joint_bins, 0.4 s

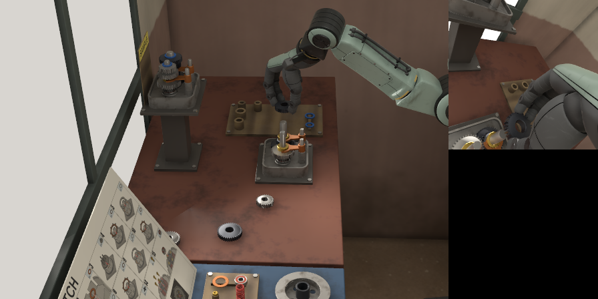R joints -21 4 124 -28 -101 39, 530 87 167, 0 0 -100, 87 -50 -1, 36, tips 19 28 148, 31 83 150, 8 83 149, -14 51 67. Torso joints 757. Base. Camera -75 1550 1079, 39 -74 -55, -90 -44 -5

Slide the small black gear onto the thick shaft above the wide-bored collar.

124 120 114 127 147 141 47 129 129 128 128 128 128 128 127 128 128 129 127 128 128 128 128
